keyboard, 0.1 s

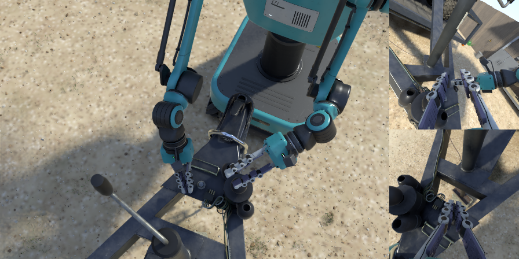R -35 1177 375, 17 86 -48, -98 21 2, 6. L 100 1053 362, -84 36 -40, -52 -73 44, 32. Camera 1747, -1 90 43, 100 1 0

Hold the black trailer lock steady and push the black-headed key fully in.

R> d6 r16 s6 k2 e2 l3 x6
